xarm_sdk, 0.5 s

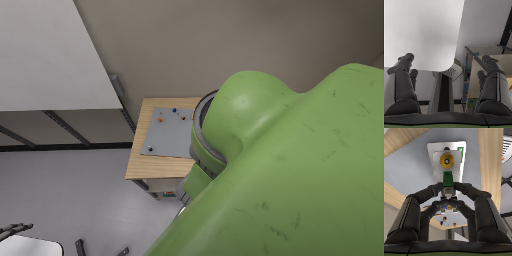R 64 -572 153, 26 4 -97, -15 99 1, 14, tips 18 -14 146, 18 16 146, -18 5 143, -18 -5 143. L 515 322 202, 0 0 -100, 52 -85 0, 126, tips 18 74 147, 18 -74 147, -18 -74 147, -18 74 147. Base. Head -56 55. Camera 72 -60 796, 32 -48 -82, -83 -56 0
right.set_servo_cartesian([64.4, -571.8, 153.2, 179.6, 15.1, -171.7])
right.set_gripper_position(95)
right.move_thumb(18.4, -13.9, 146.3)
right.move_index(18.4, 16.1, 146.1)
right.move_middle(-18.4, 5.5, 142.8)
right.move_ring(-18.4, -5.3, 142.7)
left.set_servo_cartesian([514.9, 322.2, 201.6, 179.9, -0.1, 31.3])
left.set_gripper_position(850)
left.move_thumb(18.4, 74.0, 146.6)
left.move_index(18.4, -74.1, 146.5)
left.move_middle(-18.4, -74.1, 146.5)
left.move_ring(-18.4, 74.1, 146.5)
base.move(0.0, 0.0, 0.0)
head.move(-56.0, 55.0)

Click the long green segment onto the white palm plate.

right.set_servo_cartesian([63.9, -572.0, 137.7, 179.7, 15.1, -171.7])
right.set_gripper_position(3)
right.move_thumb(18.4, 3.0, 138.7)
right.move_index(18.4, -7.9, 134.8)
right.move_middle(-18.4, -8.7, 135.3)
right.move_ring(-18.4, 8.9, 135.1)
left.set_servo_cartesian([514.9, 321.9, 201.7, 179.9, -0.1, 31.3])
base.move(-0.1, -0.1, 0.0)
